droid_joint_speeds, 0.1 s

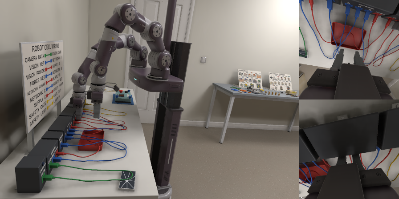R joints -33 63 24 55 0 37 45, 475 82 857, 0 0 -100, -21 -98 0, 22. L joints 15 30 29 103 1 18 -25, 398 281 953, 0 -1 -100, -16 -99 1, 35. Torso joints 811. Base. Camera 501 1165 1322, -37 -88 -29, -93 35 12

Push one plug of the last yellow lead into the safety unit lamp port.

[0.13, -0.71, 0.28, 0.62, -0.01, -0.20, -0.33, 0.76, -0.69, -0.34, 0.09, 0.39, 0.00, -0.15, 1.23, 0.63, -0.001, 0.000, 0.000, 0.00]
